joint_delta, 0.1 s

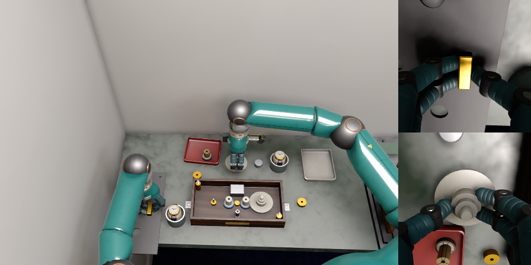R joints 130 36 -78 64 99 -94 -93, 607 -5 847, 0 1 -100, -87 49 1, 23, tips 0 -21 145, 12 19 147, -12 19 146. L joints 125 78 -88 85 -77 87 -85, 590 312 821, -1 0 -100, -49 -87 0, 9, tips 0 13 145, 12 -12 146, -12 -12 146. Torso joints 292. Base. Camera -27 391 1963, 56 -24 -79, -45 -89 -4

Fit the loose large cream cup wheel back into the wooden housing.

R541486497487529478513485t500512496i500489497m500491498 L500500500500500500500491t500484493i500512495m500512495 B500500500
